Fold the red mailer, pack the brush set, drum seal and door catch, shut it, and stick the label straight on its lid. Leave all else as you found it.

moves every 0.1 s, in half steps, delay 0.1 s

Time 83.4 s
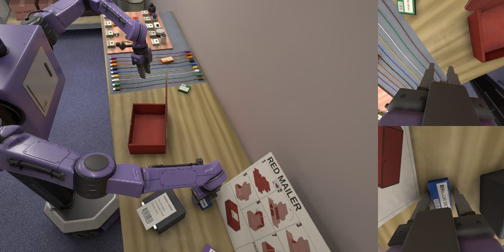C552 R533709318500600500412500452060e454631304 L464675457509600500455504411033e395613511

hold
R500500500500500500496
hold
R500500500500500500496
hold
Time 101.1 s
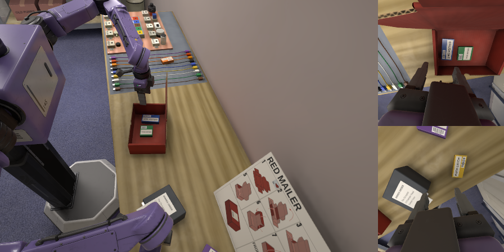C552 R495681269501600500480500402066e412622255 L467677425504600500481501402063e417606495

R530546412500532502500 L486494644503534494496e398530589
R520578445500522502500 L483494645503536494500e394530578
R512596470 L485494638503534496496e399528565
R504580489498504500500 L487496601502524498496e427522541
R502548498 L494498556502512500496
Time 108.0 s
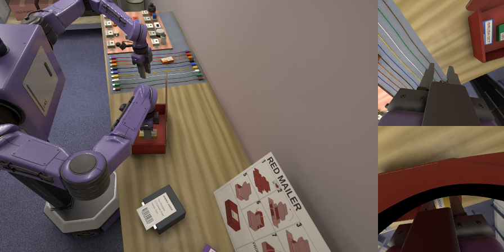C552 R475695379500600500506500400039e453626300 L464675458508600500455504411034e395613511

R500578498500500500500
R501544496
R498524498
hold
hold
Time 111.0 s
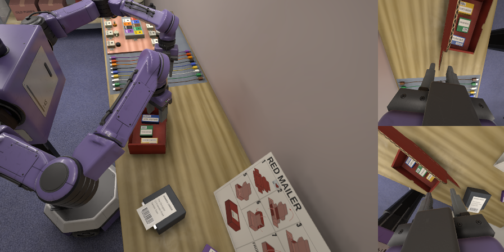C552 R488645366501600509587504451046e448615290 L490655435500599486400499494030e422609490

R534502461507418495500e496536487
R531510465507422495496e499540494
R525540474505440497500
R515568483503462496496
R508564491500480498496
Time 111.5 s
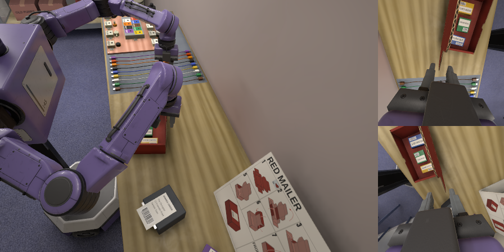C552 R494648360498599514600502501039e448623288 L490655435500599486400499494030e422609490

R503540496500492498496
R500514498500498500496
R498502500500500500495
hold
hold
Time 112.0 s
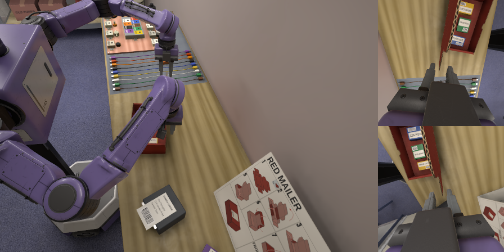C552 R495655359498599514600502506030e447626287 L490655435500599486400499494030e422609490

R500500500
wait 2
R500520500 L500520502
R500542500e496532499 L500542502
R500556500e494538497 L498556502
R500552500 L500552500
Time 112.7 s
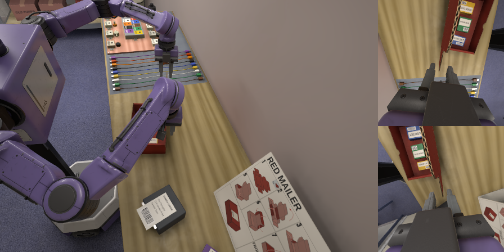C552 R495659359498599514600502506030e447630287 L490659435499599486400499494030e422611491

R500536500 L498536500
hold
hold
R498502500500500498470 L500502500500500500470
R500500500 L500500500
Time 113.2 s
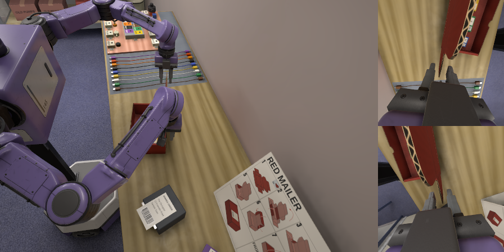C552 R495665359498599514600502506030e446632287 L490665435500599486400499494030e422613491

hold
hold
hold
hold
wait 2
R489500502500524500500 L490500498500478500500
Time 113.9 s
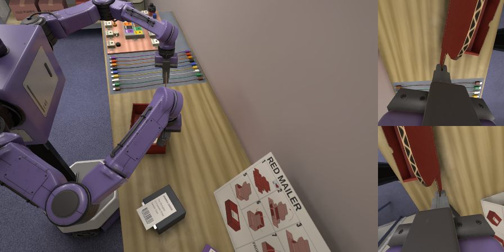C552 R495665359498599514600501506002e446632286 L490665435500599486400499494002e422613491

R479498502498550500500 L481500494502452500500e485494516
R466498506498582502500e488484477 L467500490502420500500
R459498513498604502500e491478482 L461498483502396500500
R457498523498620502500e498470491 L458498474502380500500
R456500530498630502500e506462503 L460500464502370500500
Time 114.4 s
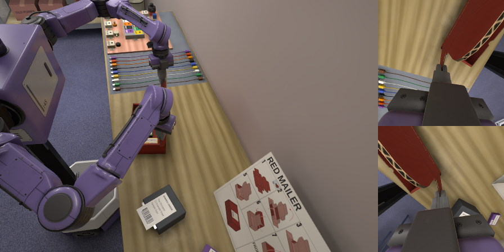C552 R489665360506599512589501454002e444629283 L485665433507599489417500444002e417609495

R461500537498632502500e514456515 L465500457502368502500
R468500543498630500500e519456530 L472500454502370502500
R478500543500620500500e522454537 L482500456502380500500
R486500540500604498500e521462539 L491500460500396498500
R488504532504580491500 L492504468499420492500
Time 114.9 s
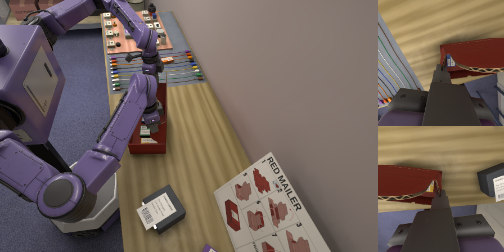C552 R483665368513599502522500402002e448620288 L479665425513599499490500401002e419599489

R488506522503554482500 L492508478499446482500
R489510514505530474500 L492512490498470475500
R495512507503514470500 L494514497499486471500
R499516504502506468500 L500518502500494467500
R506520503503502464500 L505520505502498466500
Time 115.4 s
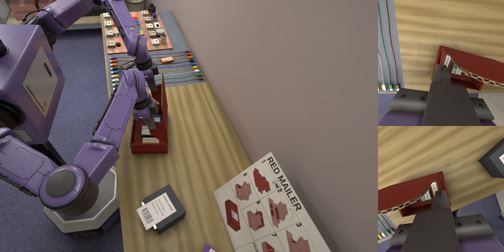C552 R481667371529596501498501400002e448619288 L478667422529596503514499401002e418595489

R510524502501502462500e496522489 L509524506503498462500
R514526503502502458500e498528491 L513528506504498458500
R518532503502502454500e497534495 L517532507502498456500e497508508
R522534504502502454500e498536498 L521534508502500454500e504528511
R524536504502502454500 L525536509502500454500e511538508
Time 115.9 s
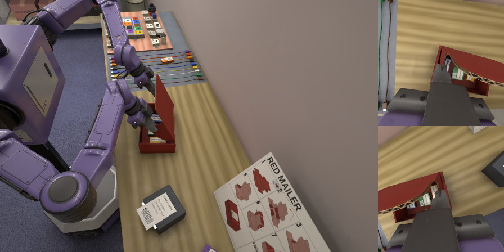C552 R484672372555584502498504400002e447624287 L481672423555583505513497401002e416597491

R528538505502502454500 L527538507502500456500
R528538503502500456500 L529538507502500456500
R530538503500498457500 L529538507504502458500
R528536501499496459500 L525536509505502460500
R526534501497496461500 L525534509505504462500
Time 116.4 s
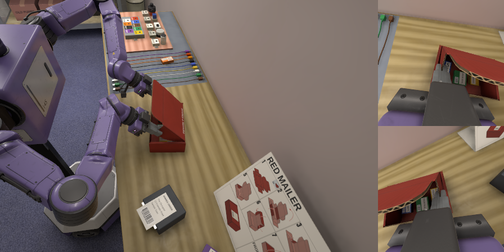C552 R489680373577564504501505400002e447631288 L486680424577563506511496401002e420606491

R522532500496496465500 L521530508506504469500
R518526499497498471500 L517526507505504472500
R511518498497498481500 L509518504
hold
L502502500501500496500
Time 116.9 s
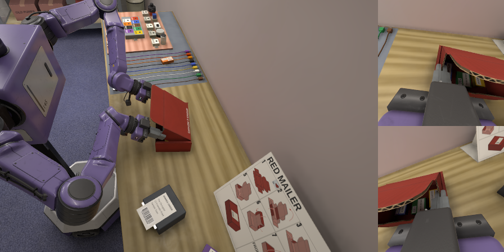C552 R493684373587549505504503400002e447635289 L489684425587549505508498400002e422612490

R500502498500502498500
hold
hold
hold
L500500502498500500510
hold
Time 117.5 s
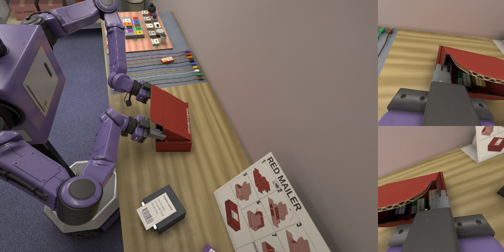C552 R493685373587549505504503400002e447635289 L489685425587549506507498400002e422613490

hold
hold
L488490498502500500500
L468472498
L453464510494504513500
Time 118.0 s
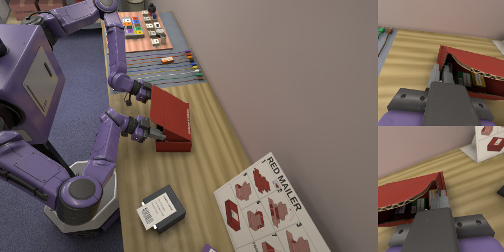C552 R493685373587549504504503400002e447635290 L489684426587549505507498400012e421612491

L452466528474508532500
L459478545456514551500
L467488557441518564500
L474488550435520567536e374456566
L486482534435518557500e410454534
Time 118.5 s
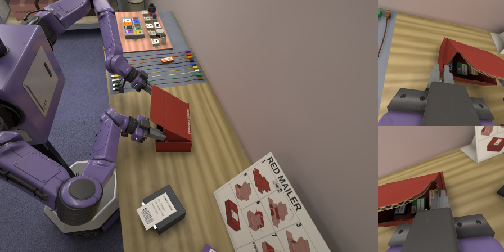C552 R493685373587549504504503400002e447635290 L480680433569571487504478403012e400604506

L495476517441512544500e447458513
L504476513446508537500
L505478505444506537500
L505478497435506541500
L503474486424506547500
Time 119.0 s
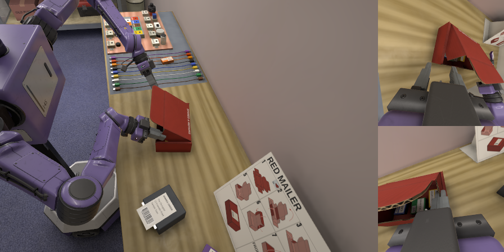C552 R493685373587549504504502400002e447635290 L478677437543577452510443418048e392604510

L502468480413506553500
L504462476406506556500
L506456477402506557500
L510452479400504559500
L511450484400504559500
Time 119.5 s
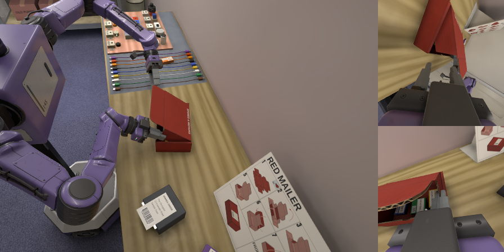C552 R493685373587549504504502400002e447635290 L479671433515546412536415462048e398619510

L513454482406504556500
L510468467434504539500
L507484449461502521500e530538479
L503492438
R500500500 L503498442
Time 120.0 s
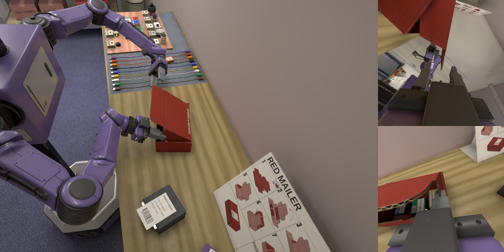C552 R493685373587549504504502400002e447635290 L481664427506501400560420503048e406628506

L502498458
L501500474500500500460
L500500488502500500460
L499500496502500500460
L500500498500500500484
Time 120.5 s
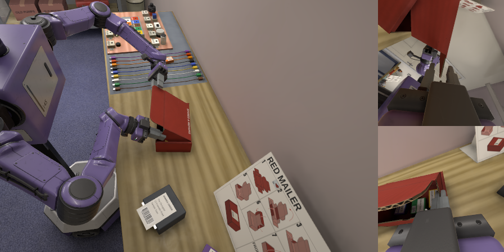C552 R493685373587549504504503400002e447635290 L482663420506500400561420504005e407629504

hold
hold
hold
hold
R500498500500500500510
hold
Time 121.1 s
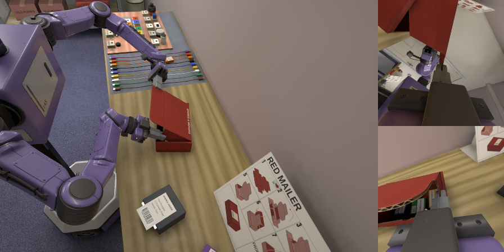C552 R493685373587548504504503400012e447635290 L482663420506500400560420504002e407629504

hold
hold
R496496499
R474478497498498500500
R457462490499496504500e488494475
R463462467508494522500
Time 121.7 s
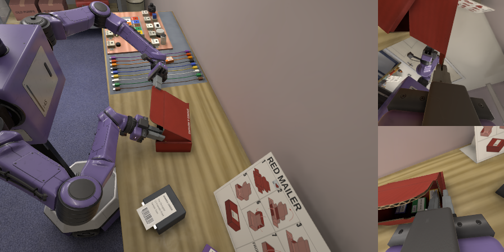C552 R489682372587549505504502400012e447635288 L482663420506500400560420504002e407629504

R483476440519492542500
R509492416530490560500 L500502500
R527500411532484569538
R537500430519468561500
R543498457504446545500
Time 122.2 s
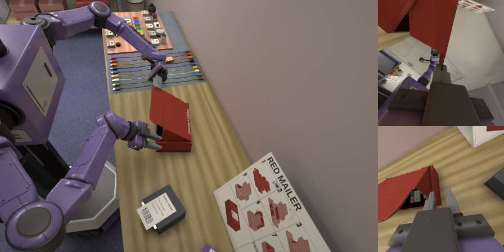C552 R490680358562576521510519402050e431625268 L482663420506500400560420504002e407629504

R546500484487426528500e484486487
R546502502475412516500e518490513
R547506511468404508500e541494534
R544508514464400506500e551494544
R544508514464400506500e559500558
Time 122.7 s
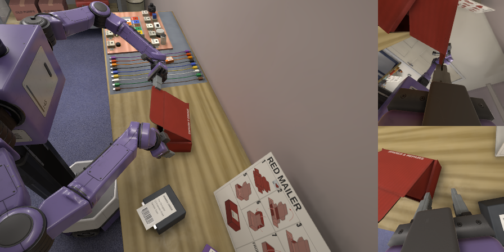C552 R499681357534588534560508421050e433622269 L482663420506500400560420504002e407629504

R542508514464400506500
R543510512464400508500
R542512516464400508500
R539526540466400506500e569512612
R534542559470408507500e566522626
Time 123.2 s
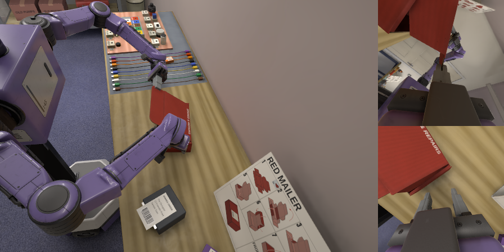C552 R508683360507597525597498478050e447622286 L482663420506500400560420504002e407629504

R521548561481434505500
R510544545
R502538523
R500534510
R500524502
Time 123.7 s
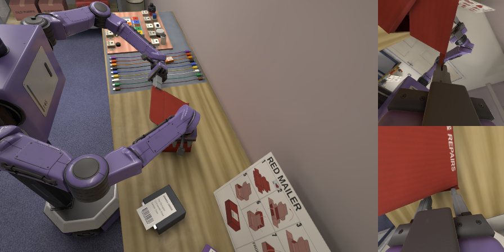C552 R511692368499598518600500506050e453626300 L482663420506500400560420504002e408629504

R500516502
hold
hold
L494514499502502480500
L486532497502504458500
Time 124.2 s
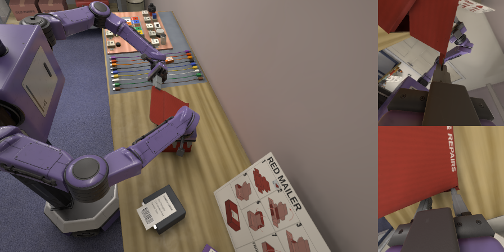C552 R511692368500598518600499507050e453627300 L481664420506500400559419503002e408629504

L476558498504504425500
L470578498505504397500
L474592497505502375500
L482594497507502363500
L498568498506502371500
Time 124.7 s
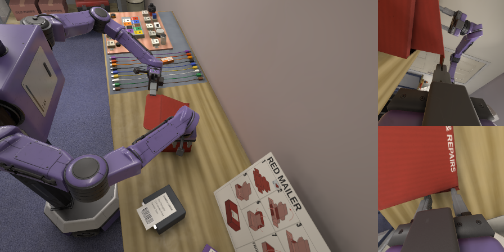C552 R511692369500598518600499506050e453627300 L475678420505500400494400500002e406638504

L513536498505500385500
L529498497506500403500e508524487
L539476499505500418500e512512488
L545466498504500423500e515508486
L545470498503500427500e517508485
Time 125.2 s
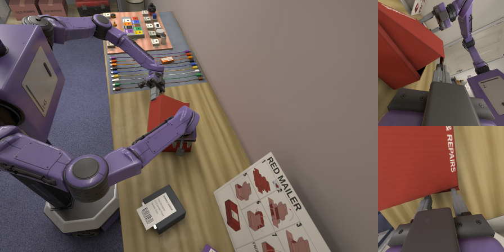C552 R511692369500598518600499506050e453626300 L480679420505500400433426496002e407642502

L535480498502500443500
L522488500500500467500
L504486499499500518500
L492478499496500566500
L486468497495500605500
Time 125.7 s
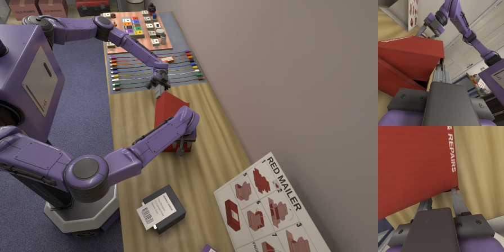C552 R511692369500598518600499506050e453626299 L483676420505501400426433496002e408642501

L486464497493500617500
L492466499494500607500
L498472498495502584522
L502480498496502554500
L503490505498502530515
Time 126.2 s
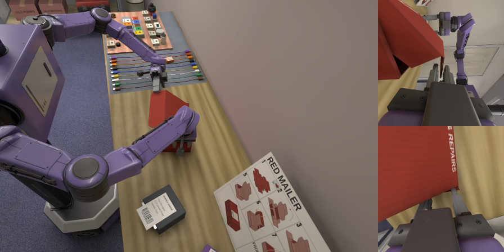C552 R511692369500598518600499506050e453627300 L481669420505500400484401499024e408635503

L501496537
L498498565506500503500
L496488566532504490500e471462525
L494472546563508479500e466428528
L494462523587512469500
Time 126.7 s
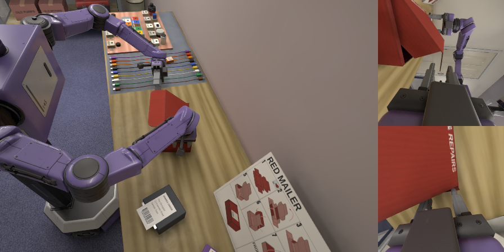C552 R511692369500598518600499506050e453626300 L480667429503514401485402486030e404629506

L496458511596514463526
L499464492590522452500
L503470472580532440500
L506478448570544432500
L510482435564550428500
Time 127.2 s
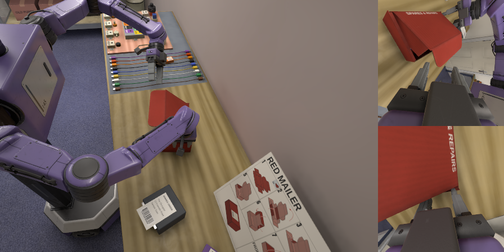C552 R511692369500598518600499506050e453626300 L479659426504567426449438441056e404610506

L511484427562554426500e538440458
L512484425561554426500e539442452
L515484421560556428500e541440444
L516484413555554431500e545440433
L519492398547554442500e556448419
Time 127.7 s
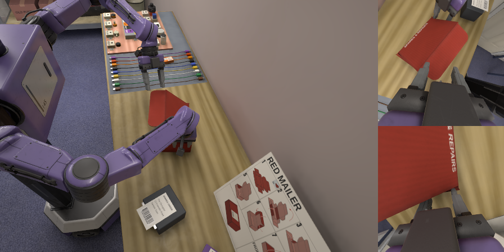C552 R511692369500598518600499506050e453626300 L481656411522587455411499455056e412598496

L522500382539554452500e565460404
L522508368534554461500e571472391
L522512370531550467500e565482388
L516510403520536477500e546492415
L510506445
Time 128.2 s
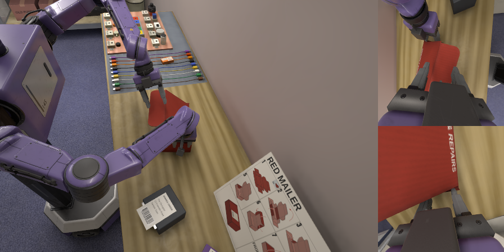C552 R511692369500598518600499506050e453627300 L485657386533589467406532493056e425592475

hold
hold
hold
hold
hold
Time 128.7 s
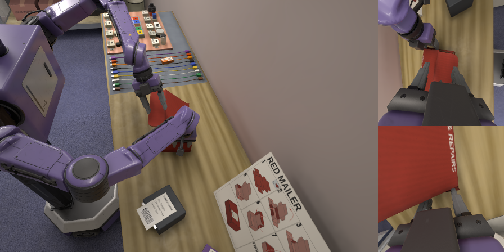C552 R511692369500598518600499506050e453627300 L485657384534588467406534496056e426592473

hold
L506504501
hold
L506504501
hold
hold
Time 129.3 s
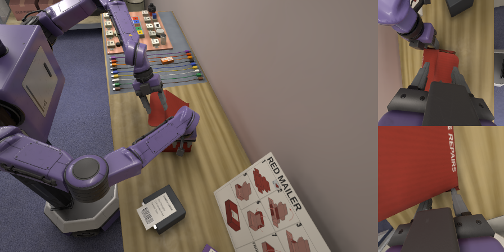C552 R511692369500598518600499506050e453627300 L486657384534588467406534496056e426592473

L508524503500500498500
L509544504501500496500
L504562503501500494500
L500566502500500490500e508518499
L498568502501500486500e508518499
L502570502501500484500e511520496
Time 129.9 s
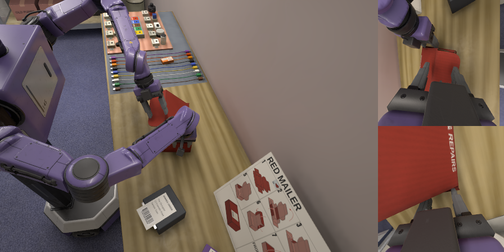C552 R511692369500598518600499506050e453627300 L486666384537587468408538496056e428595473

L510562502502500480500e512516492
L518552501502500478500
L526536501
L532526502501500496500
L536520503499500508500
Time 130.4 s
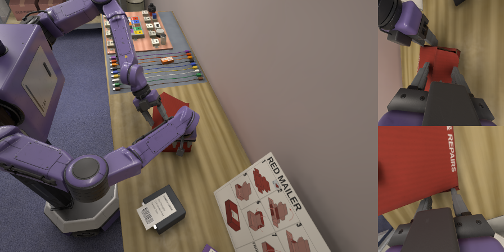C552 R511692369500598518600499506050e453626300 L488677384548582468413549496057e430598471

L534520502499500514500
L526520503
L516520501500500502500
L506524501500500488500
L500528502502500478500
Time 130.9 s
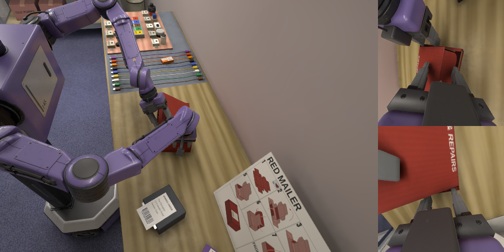C552 R511692369500598518600499506050e453626300 L492680385543584468411545496057e431601470

L496528501503500474497
L496524501500500476496
L498516500499500484490
L500510500499500492500
L500506500500500498507
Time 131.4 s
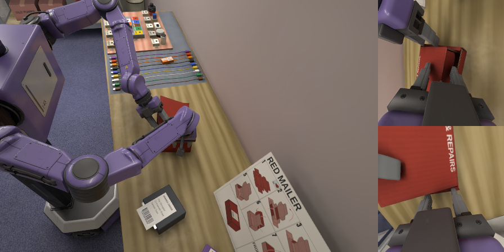C552 R511692369500598518600499506050e453626300 L491684385556577468419558496049e432602470

hold
hold
hold
hold
hold
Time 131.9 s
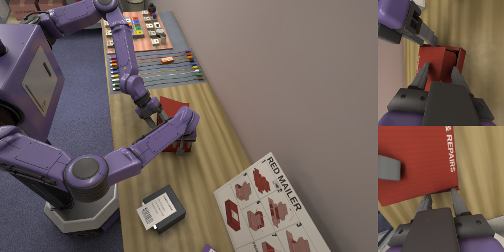C552 R511692369500598518600499506050e453626300 L490685384556577468419558496056e432602470

L504506503500498524500e501496492
L499510504499498549500e504502491
L493516503497498569500e508518489
L488522500496500577500e514542488
L485530495493502570497
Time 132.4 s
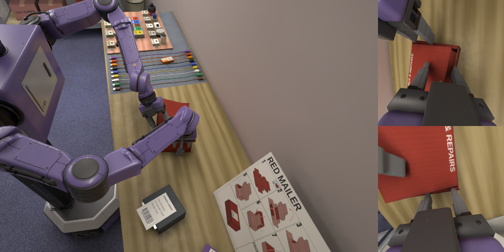C552 R511692369500598518600499506050e453627300 L490687385531590469405531495057e433604468

L485536493494502556500
L489532494495502538500
hold
hold
hold
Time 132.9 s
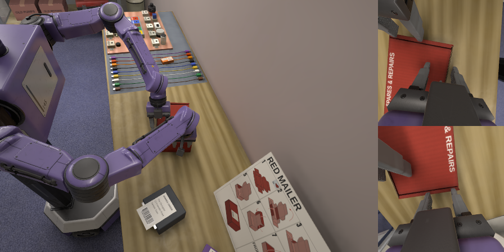C552 R511692369500598518600499506050e453627300 L487691385507594467400506495054e435612466

hold
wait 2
R500488500 L506470509
R499464492498500498500 L512438525498500502500
R492454456504496480500e472482430 L526428560496498499503
R483456414507492461500e437490370 L534442592494498499500
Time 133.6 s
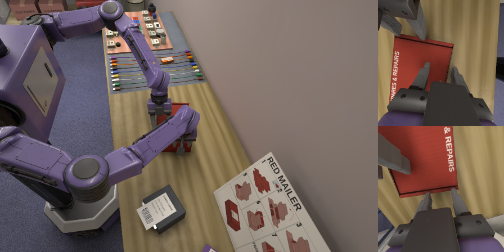C552 R511688367502598518600497507050e452624297 L490685388507594466400506495056e434609469

R474468379512488445500e401504333 L542462616494498499500e470510572
R470474366514488437480e373508330 L548472625492498499500e468516571
R466478366514488435500e350510342 L551478629492498499500e467522567
R459480370514486435500 L553480634492498497460e469520559
R448482376514486435500 L550480635492498497460e472520550
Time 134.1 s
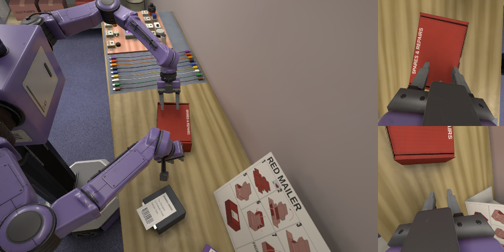C552 R505683341539587529589456512030e427626264 L499678413509592461400507493046e427611483

R437484379514486435500 L546480626494498497460e477516538
R431486379512486435500 L532486591496498499483
R426488381514486435500
R426488383514486435500
R424488382514486435500
